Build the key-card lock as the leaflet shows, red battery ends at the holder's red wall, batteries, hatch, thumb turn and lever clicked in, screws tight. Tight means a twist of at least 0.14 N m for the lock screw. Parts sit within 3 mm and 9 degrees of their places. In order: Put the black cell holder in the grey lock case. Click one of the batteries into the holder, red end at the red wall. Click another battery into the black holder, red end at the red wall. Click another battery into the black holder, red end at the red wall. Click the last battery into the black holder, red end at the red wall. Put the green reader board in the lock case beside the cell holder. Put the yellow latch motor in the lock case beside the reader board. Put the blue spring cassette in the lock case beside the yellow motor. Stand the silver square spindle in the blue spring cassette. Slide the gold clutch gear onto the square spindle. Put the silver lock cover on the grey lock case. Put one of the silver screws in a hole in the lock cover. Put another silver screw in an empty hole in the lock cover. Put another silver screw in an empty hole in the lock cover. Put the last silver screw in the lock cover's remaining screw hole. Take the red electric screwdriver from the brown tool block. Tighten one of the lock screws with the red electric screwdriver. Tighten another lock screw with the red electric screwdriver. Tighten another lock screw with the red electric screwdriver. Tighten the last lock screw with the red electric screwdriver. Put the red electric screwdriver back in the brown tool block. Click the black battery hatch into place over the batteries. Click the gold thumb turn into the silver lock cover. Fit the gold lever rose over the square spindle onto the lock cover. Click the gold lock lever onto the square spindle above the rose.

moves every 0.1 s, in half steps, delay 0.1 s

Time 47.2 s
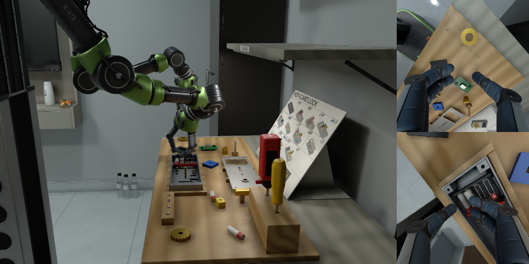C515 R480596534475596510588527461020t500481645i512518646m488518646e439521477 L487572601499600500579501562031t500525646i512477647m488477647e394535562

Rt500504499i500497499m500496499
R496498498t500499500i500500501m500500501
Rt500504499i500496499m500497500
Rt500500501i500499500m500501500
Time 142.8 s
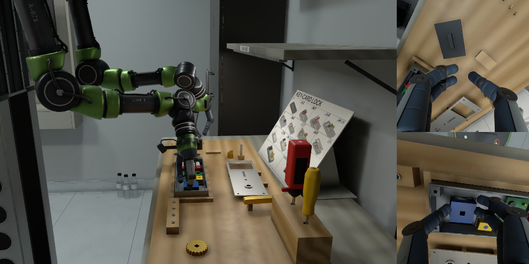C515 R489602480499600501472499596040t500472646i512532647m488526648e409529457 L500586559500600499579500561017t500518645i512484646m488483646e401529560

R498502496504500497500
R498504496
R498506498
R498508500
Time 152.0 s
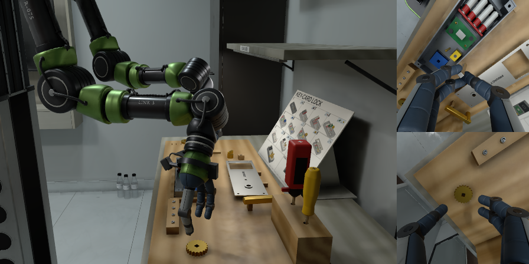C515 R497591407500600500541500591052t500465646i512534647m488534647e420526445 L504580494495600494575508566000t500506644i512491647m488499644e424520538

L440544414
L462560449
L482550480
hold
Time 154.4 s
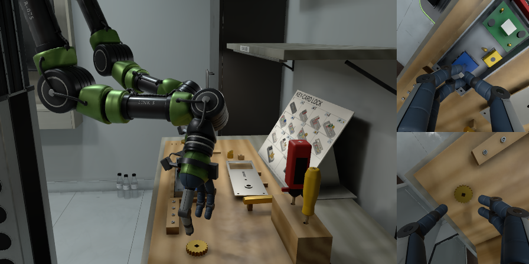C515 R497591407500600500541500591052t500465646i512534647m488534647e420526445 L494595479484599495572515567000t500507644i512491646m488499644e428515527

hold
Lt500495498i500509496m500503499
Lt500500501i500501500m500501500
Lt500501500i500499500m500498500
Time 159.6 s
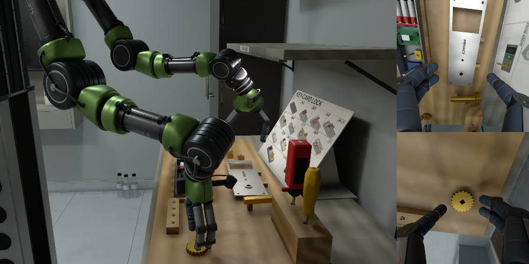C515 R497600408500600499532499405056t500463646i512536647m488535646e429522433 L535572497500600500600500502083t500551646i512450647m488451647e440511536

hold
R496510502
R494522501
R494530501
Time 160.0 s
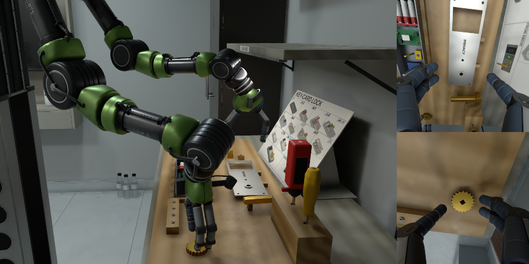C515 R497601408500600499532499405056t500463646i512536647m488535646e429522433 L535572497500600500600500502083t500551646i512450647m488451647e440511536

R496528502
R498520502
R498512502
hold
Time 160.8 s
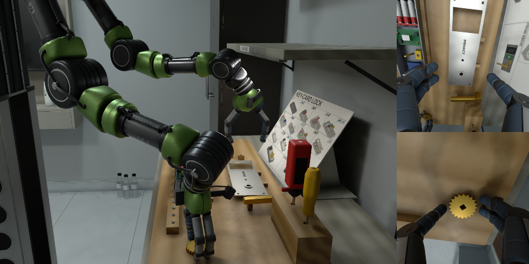C515 R497606408500600499532499405056t500463646i512536647m488535646e431521432 L535572497500600500600500502083t500551646i512450647m488451647e440511536

Rt500504500i500495500m500496500
Rt500505500m500495500
R498500502498500500500
Rt500505500i500495500m500495500
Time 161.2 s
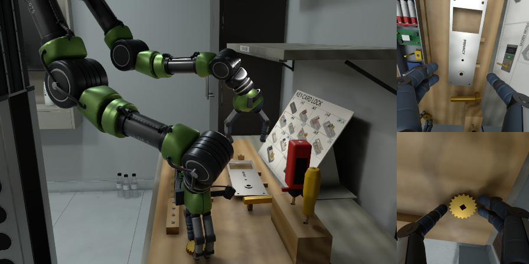C515 R497606408500600499532499405052t500465646i512534647m488532647e431521432 L535572497500600500600500502083t500551646i512450647m488451647e440511536

Rt500505500i500494500m500495500
Rt500505500i500494500m500495500
Rt500505500i500494500m500495500
Rt500505500i500494500m500501500
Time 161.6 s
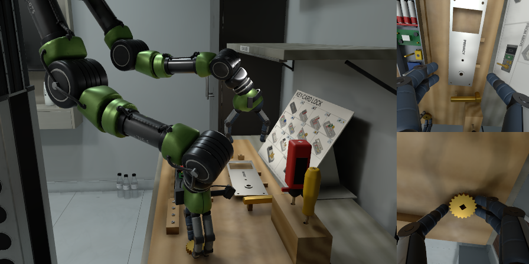C515 R497606408500600499532499405045t500466646i512528647m488528647e431521432 L535572497500600500600500502083t500551646i512450647m488451647e440511536

Rt500506500i500494500m500502500
Rt500503500i500499500
Rt500507498i500495498m500494499
Rt500513497i500491497m500489498
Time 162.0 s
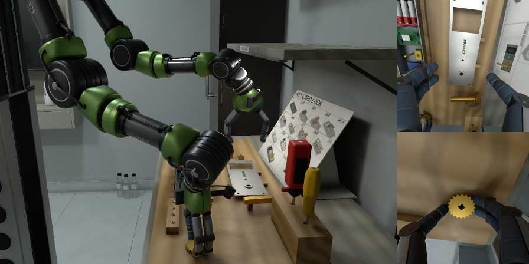C515 R497606408500600499532499405044t500467646i512526647m488529647e431521432 L535572497500600500600500502083t500551646i512450647m488451647e440511536

Rt500517495i500487496m500486497
hold
Rt500517495i500487496
Rt500516496
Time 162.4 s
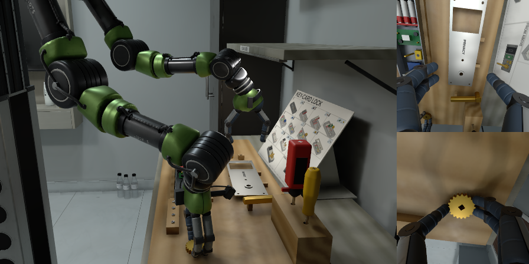C515 R497606408500600499532499405039t500469645i512524647m488524646e431521432 L535572497500600500600500502083t500551646i512450647m488451647e440511536

hold
hold
R498470516500506498500
R498442536500512498500
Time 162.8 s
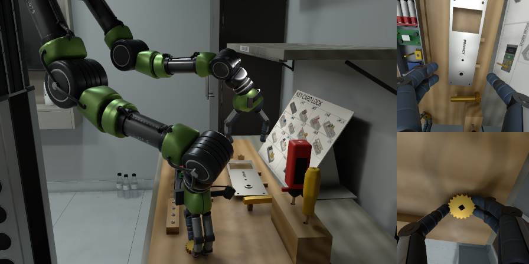C515 R497606408500600499532499405039t500469645i512525647m488524646e431521432 L535572497500600500600500502083t500551646i512450647m488451647e440511536

R495428574500522500500
R491432608500530500500
R488448633500536500500
R489460644500540500500
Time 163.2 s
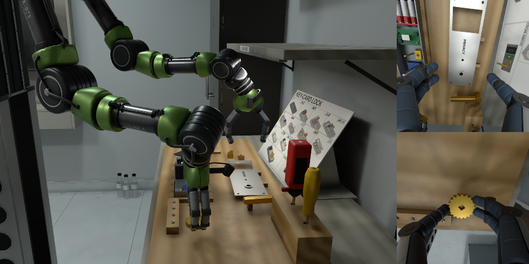C515 R496595421500600498519498402039t500469645i512525647m488524646e423525439 L535572496500600500600500502083t500551646i512450647m488451647e440511536

R490470648500542500500
R490474648500542500500
R490476648502542498500
R490478648502542498500
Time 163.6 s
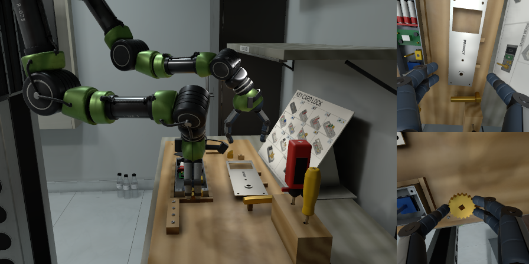C515 R494590446499600497494497400039t500469645i512525647m488524646e410529448 L535572497500600500600500502083t500551646i512450647m488451647e441511536

R489482642502540498500
R490486634502538500500
R492496616502532498500
R495506594500526498500
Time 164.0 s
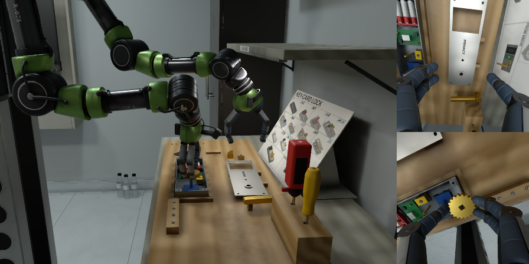C515 R493587470499600498471498404039t500469645i512525647m488524646e402529451 L535572497500600500600500502083t500551646i512450647m488451647e441511536

R495510558500516498500
hold
hold
hold
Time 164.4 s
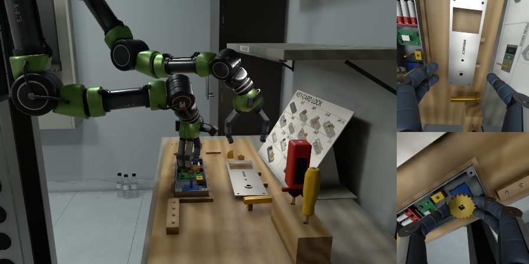C515 R492589480500600498462498407039t500469645i512525647m488524646e400529452 L535572497500600500600500502083t500551646i512450647m488451647e441511536

hold
hold
hold
R498500502500500502500
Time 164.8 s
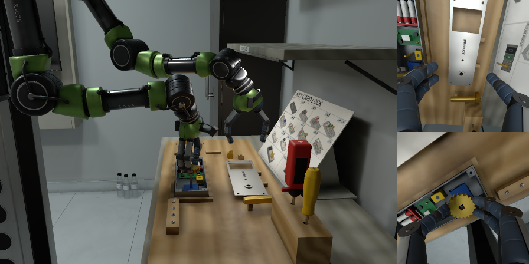C515 R492589479500600498462498407039t500469645i512525647m488524646e400529452 L535572497500600500600500502083t500551646i512450647m488451647e441511536

R498502502
R498504502
R498508502500500502500
R498510502
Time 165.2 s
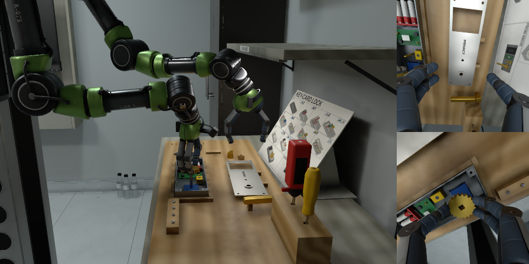C515 R492589479499600498462498407039t500469645i512525647m488524646e400529452 L535572497500600500600500502083t500551646i512450647m488451647e441511536

R498512502t500515497m500488497
R498512502
R498512500
R498510500
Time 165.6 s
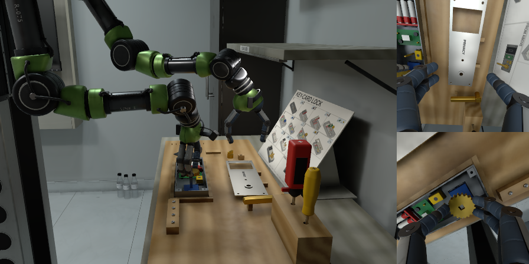C515 R492592480498600498462498407039t500469645i512524647m488524646e401529452 L535572497500600500600500502083t500551646i512450647m488451647e441511536

R498510500
R498510502
R498512502
R498512502
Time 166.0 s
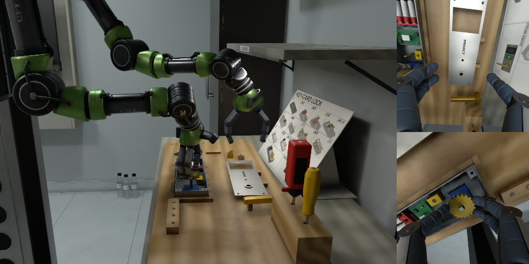C515 R492594479498600498462498407039t500469645i512524647m488524646e401529452 L535572497500600500600500502083t500551646i512450647m488451647e441511536

R498510502
R498510502
R498510502
R498512502
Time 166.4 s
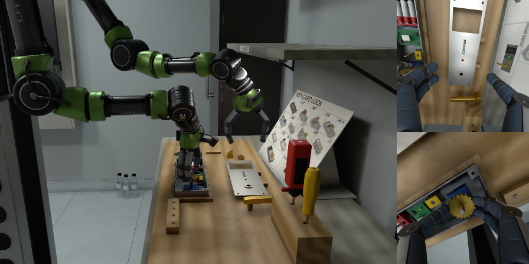C515 R492597480498600498462498407039t500469645i512524647m488524646e401529452 L535572497500600500600500502083t500551646i512450647m488451647e441511536

R498512500
R500510500
R500510500
R500510502
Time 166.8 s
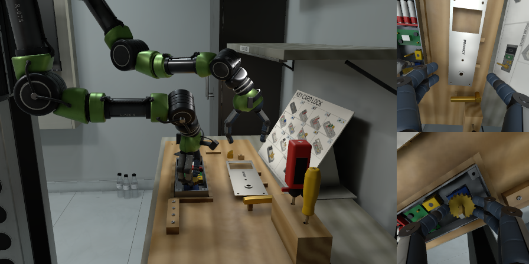C515 R492599479498600498462498407039t500469645i512524647m488524646e402529452 L535572497500600500600500502083t500551646i512450647m488451647e441511536

R498512502
R498512502
R498512502
R498510502
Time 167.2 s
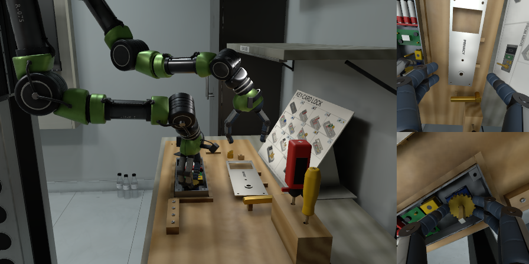C515 R492601479498600498462498407039t500469645i512524647m488524646e402529452 L535572497500600500600500502083t500551646i512450647m488451647e441511536

R498510502
hold
hold
hold
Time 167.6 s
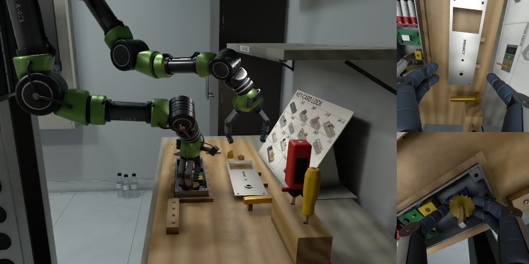C515 R492603480498600498462498407039t500469645i512525647m488524646e402529452 L535572497500600500600500502083t500551646i512450647m488451647e441511536

Rt500508498i500493498m500494498
Rt500501500i500499500m500499500
Rt500498500i500502500m500502500
Rt500497500i500503500m500503500
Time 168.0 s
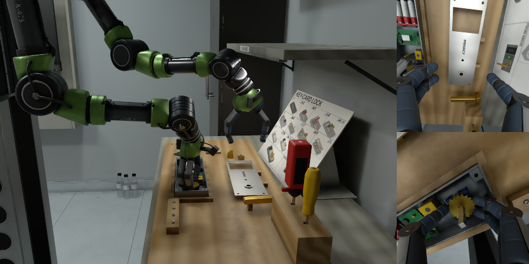C515 R492603480498600498462498407041t500468645i512525647m488525646e402529452 L535572497500600500600500502083t500551646i512450647m488451647e441511536

Rt500497500i500503500m500503500
hold
Rm500502500
hold
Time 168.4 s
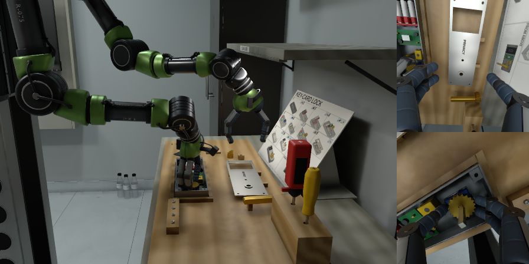C515 R492603480498600498462498407046t500465645i512528647m488527646e402529452 L535572497500600500600500502083t500551646i512450647m488451647e441511536

R498494500
R498490502t500498500
R498480502t500499500
R498468502t500501500i500504500m500503500
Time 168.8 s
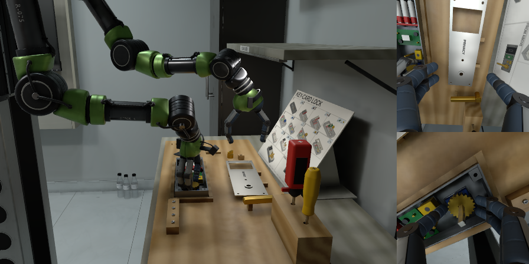C515 R492602479498600498462498407047t500464645i512528647m488529646e402529452 L535572497500600500600500502083t500551646i512450647m488451647e441511536

R500456500t500503500
R498450500i500503500
R498458500
R498474502m500501500
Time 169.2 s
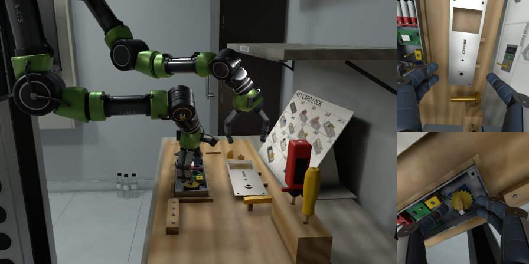C515 R492595479498600498462498407048t500466645i512532647m488531646e401529452 L535572497500600500600500502083t500551646i512450647m488451647e441511536

hold
hold
R498498502
hold
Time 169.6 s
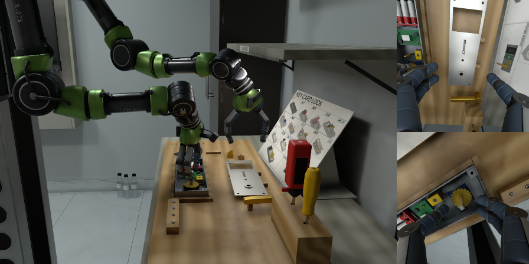C515 R492593479498600498462498407048t500467645i512532647m488532646e401529452 L535572497500600500600500502083t500551646i512450647m488451647e441511536

hold
hold
hold
hold
